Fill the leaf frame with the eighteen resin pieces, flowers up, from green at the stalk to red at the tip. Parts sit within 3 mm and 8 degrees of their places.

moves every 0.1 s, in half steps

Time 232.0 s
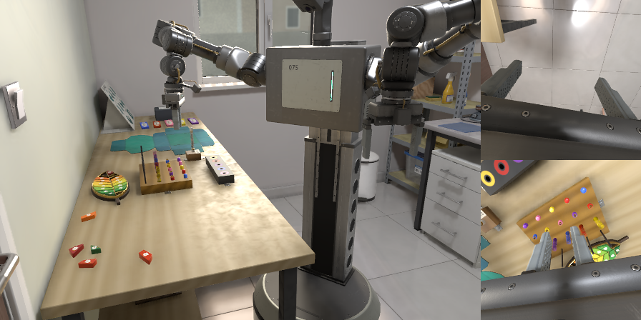C519 R440581568500600500496500400029e427501624 L587576455500600500600500509110e648487453

R499502502 B500500445
B500500441
L499500502 B500500437
B500500434
B500500431
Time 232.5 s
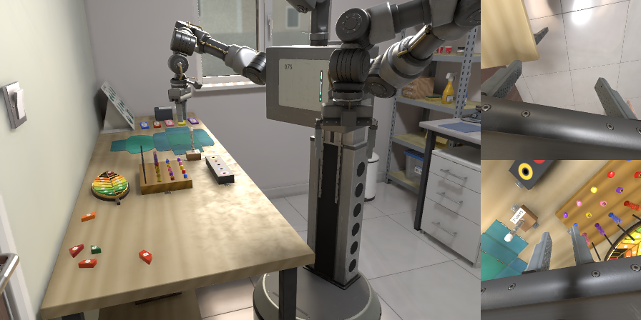C519 R441582599500600500474500404029e440501656 L558576456500600500599500486110e618487441

B500500427
B500500424
B500500421
R501500503 L499498502 B500500419
B500500417
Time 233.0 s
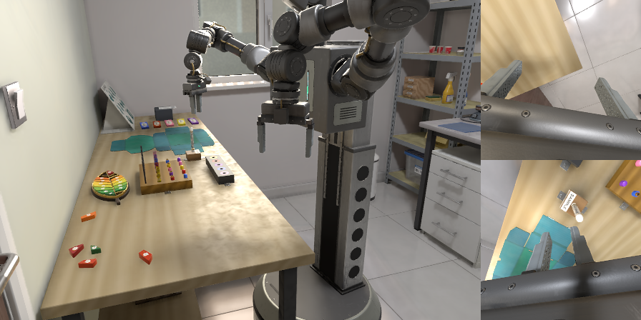C519 R452582638500600500447500415029e466501691 L523576467500600500591500458110e577487435

B500500415
B500500414
B500500412
B500500412
B500500410
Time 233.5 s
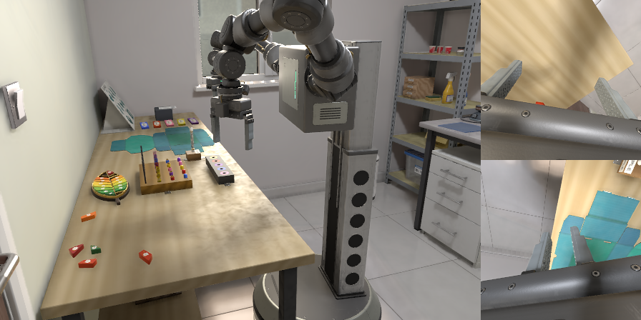C519 R476582674500600500423500436029e507501720 L489576490500600500573500432110e531487442

R502498501500502500500 B500500411
B500500411
B500500412
B500500413
B500500413
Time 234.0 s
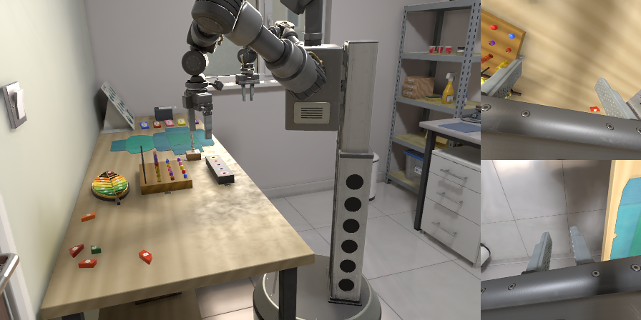C519 R511581702500600500406500465029e555501736 L465576523500600500547500412110e489487464

R500500500 B500500415
B500500418
B500500419
B500500421
B500500424
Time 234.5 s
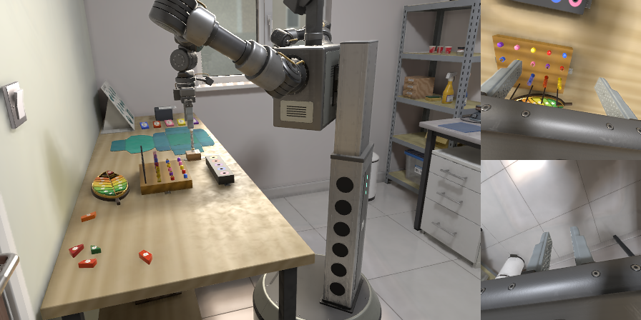C519 R549582716500600500400500494029e602501735 L452576558500600500519500402110e458487496

B500500427
B500500430
L501500498 B500500435
R498500499 B500500440
L499500497 B500500443
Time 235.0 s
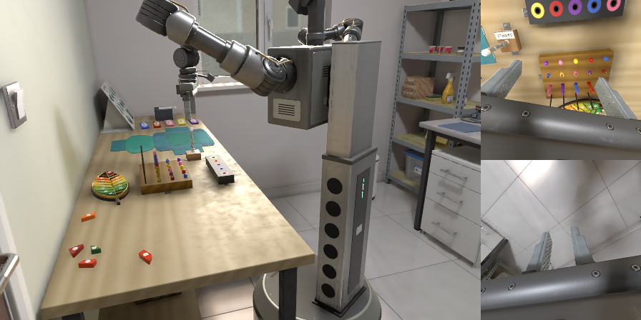C519 R583582719500600500402500518029e639501724 L451576589500600500495500400110e440487528

B500500447
B500500451
B500500456
B500500461
R498500499500498500500 B500500466
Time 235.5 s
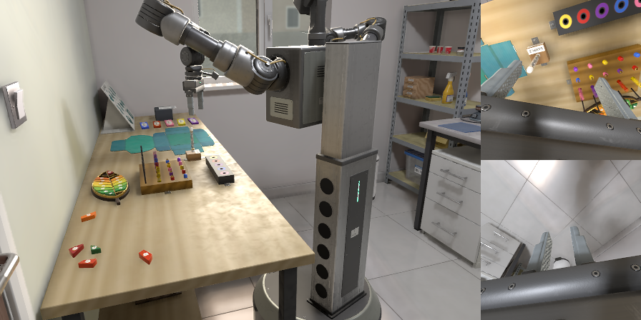C519 R605582716500600500406500535029e663501711 L454576610500600500478500402110e433487553

L499500497 B500500471
B500500476
B500500481
R498498499 B500500487
B500500493
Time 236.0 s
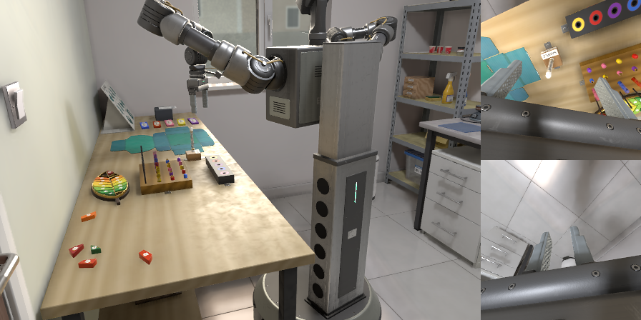C519 R614582713500600500409499540029e673501703 L456576618500600500472500404110e431487565

hold
B502500505
B506500514
L498500499 B511500524
R496502502 B514500533
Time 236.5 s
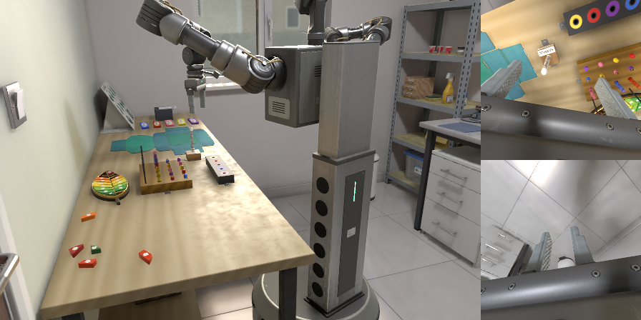C519 R607581717499600500407499536029e668501708 L453575615500600500476500403110e430487562

R494502503 L496502500 B518501542
B521501550
B524501556
L498502499 B526501561
B530502568
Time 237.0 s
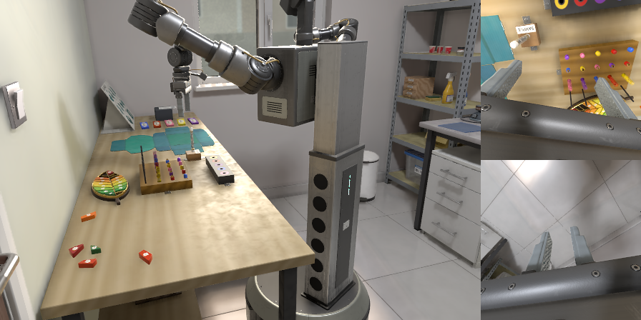C519 R572582730499600500402499517029e636501732 L441576599500600500495500400110e429487544

R497498501 B532502573
B534502577
B535503581
R499500497 L499500497 B536503583
R499500497 B536503583
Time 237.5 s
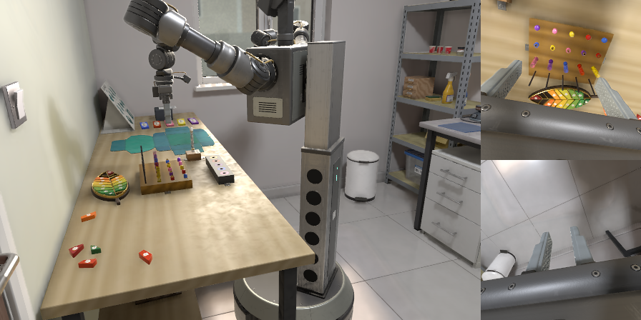C519 R522582737500600500400500491029e578501757 L430576576500600500522500402110e435487517

B536503582
B536503583
B536503582
B535503579
B533503575
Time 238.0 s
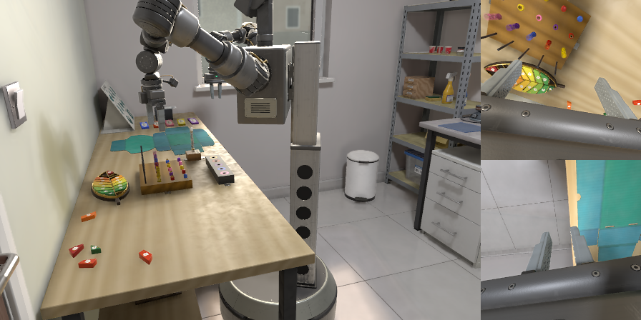C519 R460582725500600500409500459029e513501763 L426576544500600500552500415110e448487491

B531503570
B529502565
B526502558
B523502552
R503500502 B520502546
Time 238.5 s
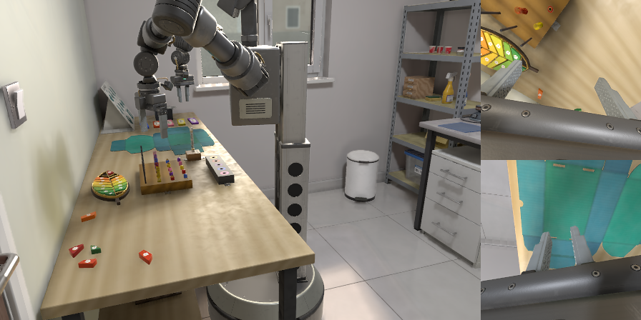C519 R422582707500600500420500439029e463501755 L430576522500600500570500429110e464487475

B516501536
R503498502 L501498503 B512501528
B508501520
B505501512
R503500502
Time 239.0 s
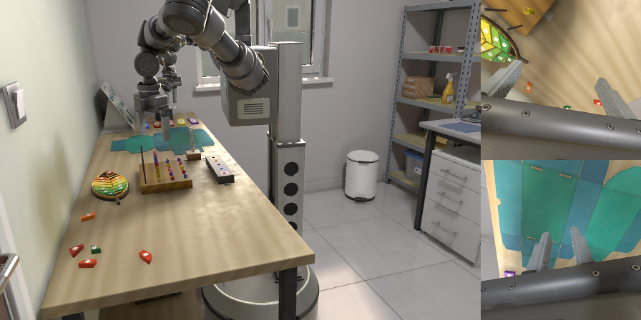C519 R410582699500600500425500433029e444501748 L432576515500600500575500434110e470487470

hold
hold
hold
hold
hold
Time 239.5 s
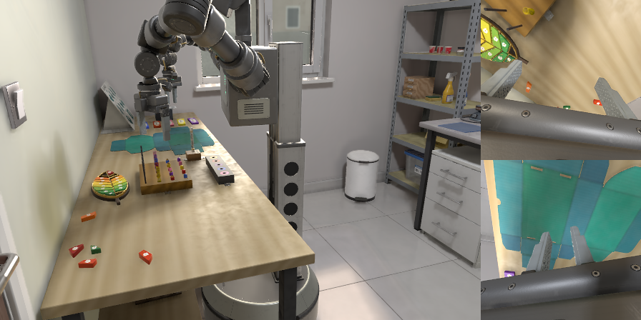C519 R411582699500600500425500433029e444501748 L432576515500600500575500434110e470487470

hold
hold
L499504495500486500460 B500500500
L495508485500470500460
L489516471500448500460
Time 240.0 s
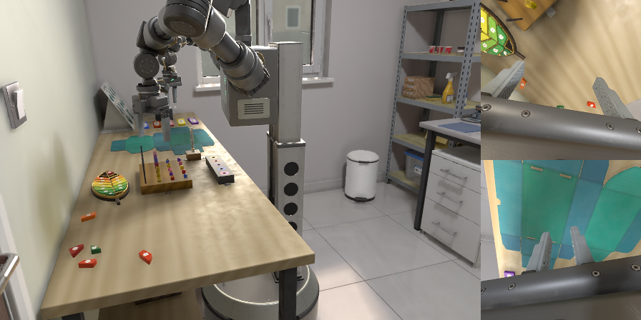C519 R411582699500600500425500433029e444501748 L431577513500600500584500446096e470488470

L485522462500428500460
L484526456500416500460e507522483
L483526453500412500465e506520485
L482524455499412502500e506522485
L484524456500412500500e505526484
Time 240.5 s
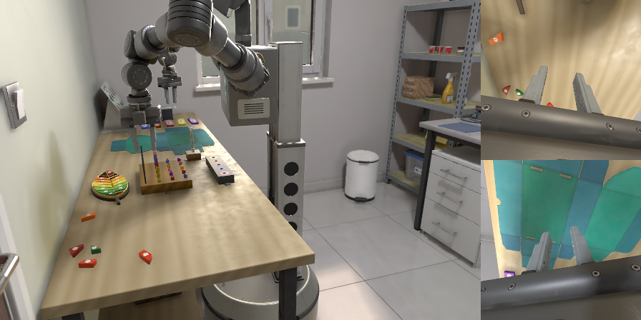C519 R411582699500600500425500433029e444501748 L427583503500600500599500510039e472494465

L485526454500412500500e505524487
L483524453500412500500
L484524456499414502500
L484526456499414502500
L482526455500412500500
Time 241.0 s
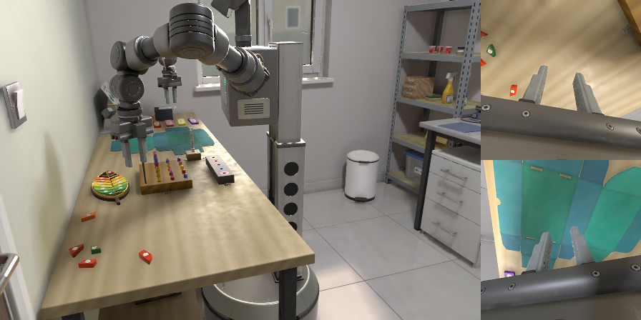C519 R411582699499600500425499433029e444501748 L422590490500600501557500582040e473501462

L482526455498412499500e497518494
L484524456498412499500e496516495
L484524456500412500500e496518495
L484524456500412500500
L483526453499412502500
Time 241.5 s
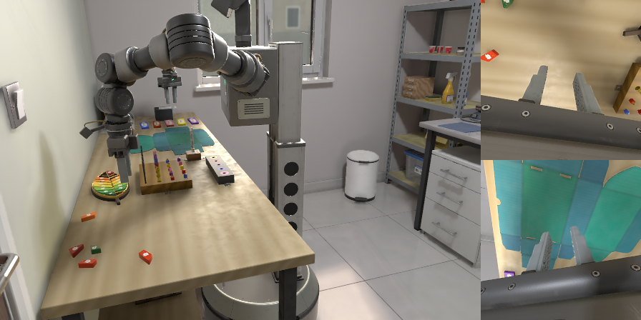C519 R411582699499600500425500433029e444501748 L418596479500600501481500598040e472506460

L482526455499412502500
L484526456500414500500
L484526456500414500500e488516500
L482528455498412499500
L482526455497412501500
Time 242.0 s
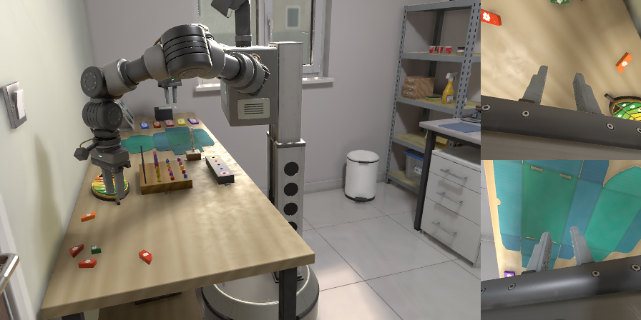C519 R411582699499600500425500433029e444501748 L413604467501600500417500556040e470512459

L484528456499412502500
L485530454500412500500
L484530456500412500500
L482530455500412500500
L482532455499412502500e478522506
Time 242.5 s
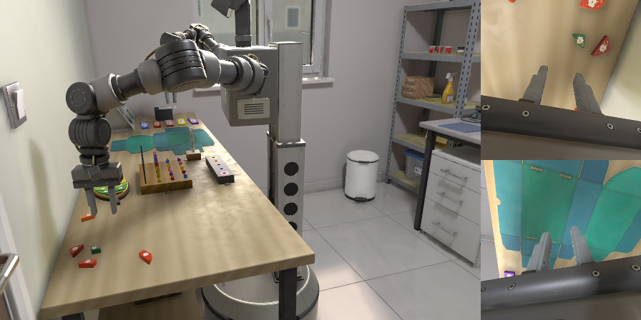C519 R411582699500600500425500433029e444501748 L408611455500600501402500481040e466519459

L482534455499414502500e478528506
L484536456498414499500e474532508
L486542460500418500500e474538508
L486544464500428500500
L491542476499454502500
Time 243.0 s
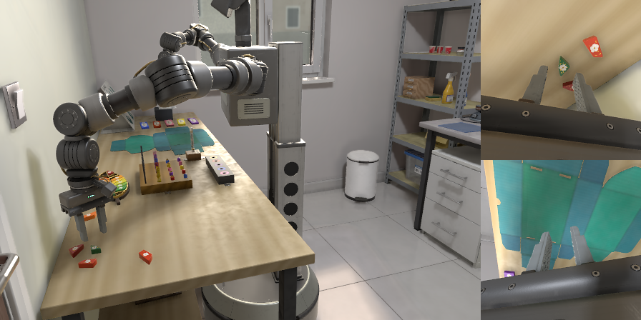C519 R411582699500600500425500433029e444501748 L404622445500600501438501422040e459528462

L495536488499478502500e493532500
L499520497e497524501
Re500502500 L501508498e500510500
Le503502499
hold
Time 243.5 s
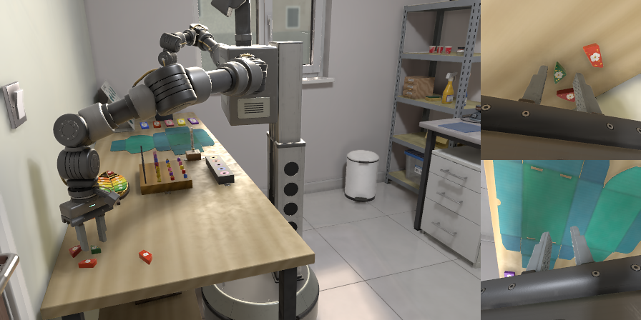C519 R411582699500600500425500433029e444501749 L404626444500600500442500419040e458533462

L497494501500500500500
L502500501
L502506501
L502514501500504500500
L500520500
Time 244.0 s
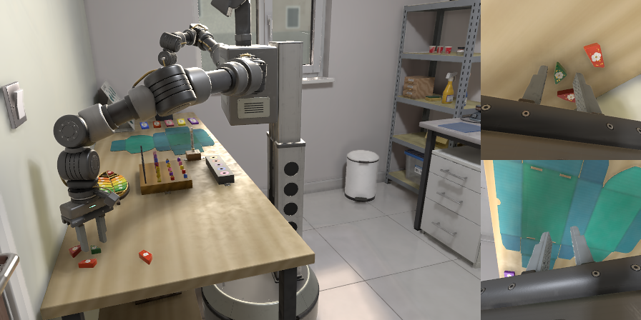C519 R411582699500600500425500433029e444501748 L404627444500600500441500419040e458533462

L500520500
L499516502
L500508500
hold
hold
L500498500500500500460
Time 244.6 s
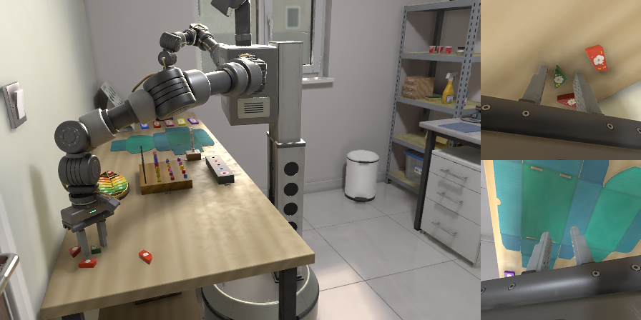C519 R411582699500600500425500433029e444501748 L404630444500600500441500420040e457535463

hold
L500500500
hold
hold
hold
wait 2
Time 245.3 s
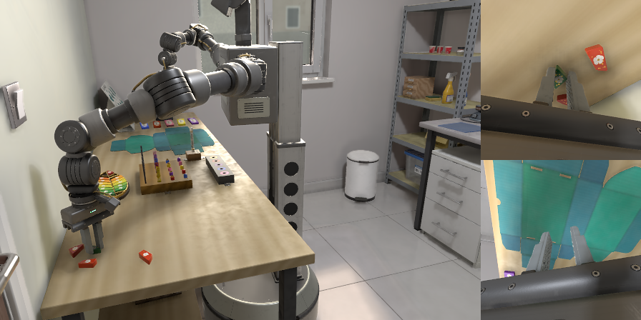C519 R411582699500600500425500433029e444501748 L404630444500600500441500420018e457535463

L500482504500502500500
L498464511500506500500
L493446540500520500500
L490440573498534499500
L484450599498548499500
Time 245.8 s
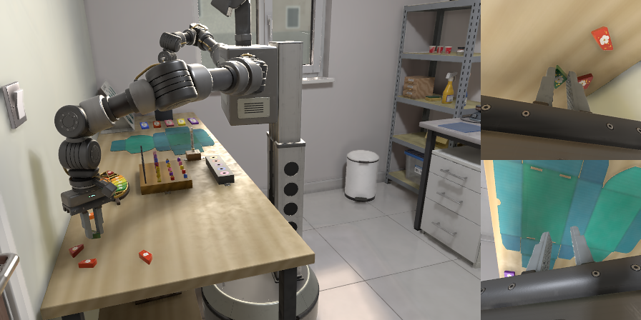C519 R411582698500600500425500433029e444501748 L403621452500600500430499428018e459529461

L482466612501554498500e483470513
L481482618501558498500e472472521
L482490619501558498500
L481494621503558499500
L481498621503558499500
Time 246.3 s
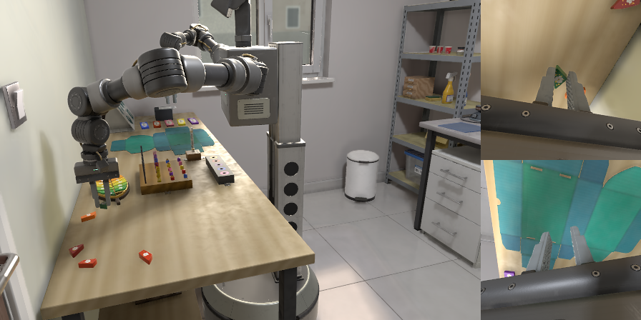C519 R411582699500600500425500433029e444501748 L398615482500600499404500471018e452523467

L482500619500558500500
L481502618500558500500e445488547
L480504620502558501500e440490556
L482506616503556499500e441494558
L484510608501552498500
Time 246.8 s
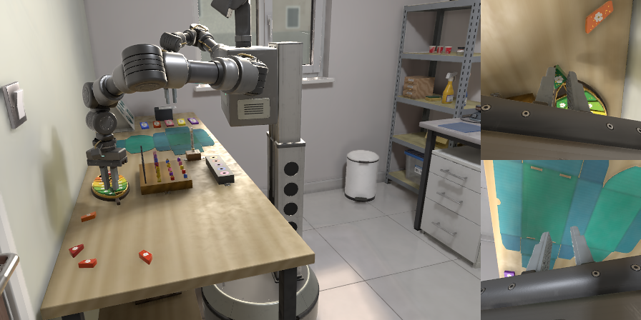C519 R411582699500600500425500433029e444501748 L394616513500600500403500522018e438521480

L487516592500544500500
L491522560500530500500
L495522529502516501500
L499516509
hold
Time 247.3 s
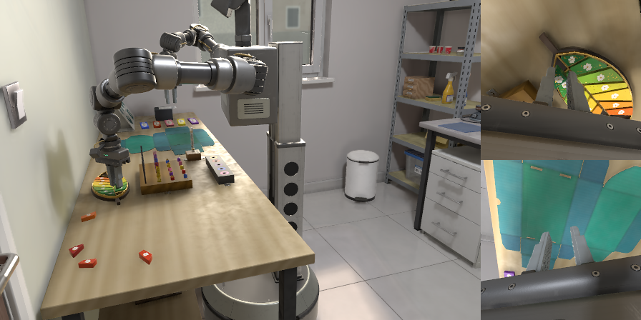C519 R411582699500600500425500433029e444501748 L392621527500600500411500545018e430524488

hold
hold
hold
L498502499
L499508497
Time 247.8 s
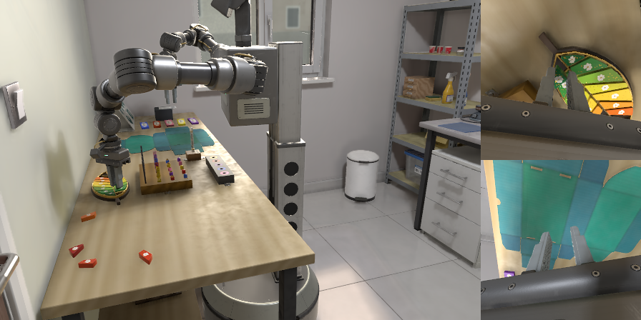C519 R411582699500600500425500433029e444501748 L392621527500600500410500545018e431524488

L501512498
L501512498
L500510500
L500512500
L500512500
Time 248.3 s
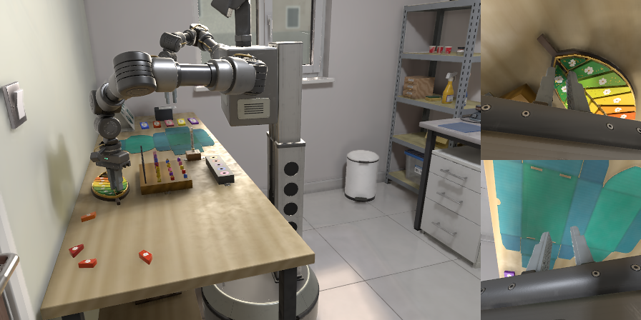C519 R411582699500600500425500433029e444501748 L392624527500600500410500545018e430526488

L501512498
L500508500
L500504500
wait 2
L500500500500500500510
L500500500500500500509
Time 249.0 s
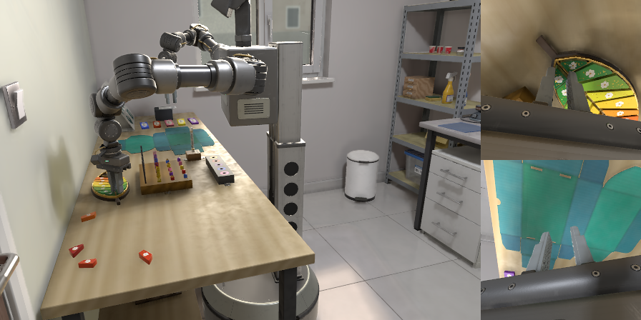C519 R411582699500600500425500433029e444501748 L392626526500600500410500545018e430527489

hold
hold
hold
hold
hold
hold
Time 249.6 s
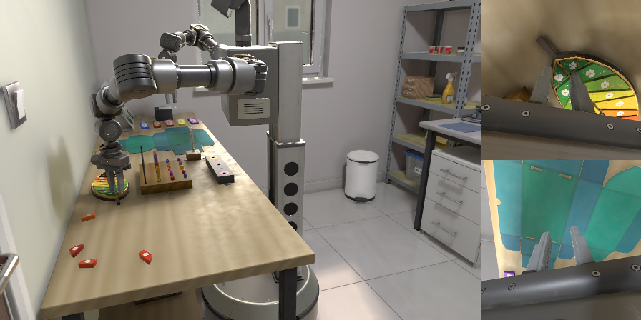C519 R411582699500600500425500433029e444501748 L392626526500600500410500545027e430527489

L499486495500492500500
L497472489500478500511
L494472478500452500500
L491480467500428500500e514492483
L489490459500414500500
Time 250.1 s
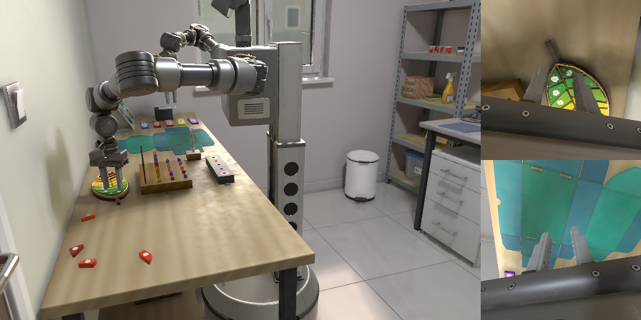C519 R411582699500600500425500433029e444501748 L390621521500600500400500507038e432525486

L486494455500410500500
L486496455500410500500
L487496458500410500500
L489498459498410499500
L489500459498410499500e507496492
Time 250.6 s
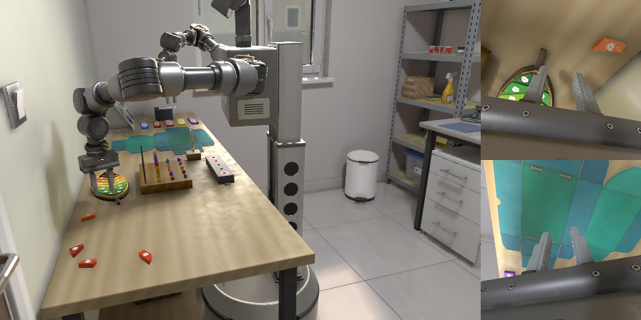C519 R411582699499600500425500433029e444502748 L387620510501600500426500432038e435529482

L487500458499412502500e505492496
L487498458499412502500e506496494
L488502456500410500500
L488504456500410500500e507506492
L487504458500408500500e502502497
